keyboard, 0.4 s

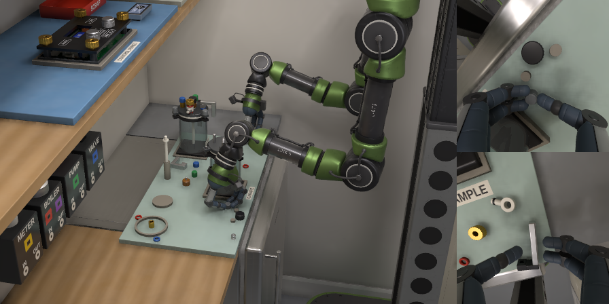R 82 1066 2027, 0 100 0, 40 0 92, 28, tips 0 -23 129, 12 22 130, -12 22 130. L 3 1099 1639, 12 99 7, -86 14 -50, 9, tips 0 14 129, 12 -12 131, -12 -13 131. Base. Camera 1117, 0 49 87, 100 0 0

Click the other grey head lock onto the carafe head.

L> r13 s1 q1 x9 thumb 0 -1 0 index 0 1 -1
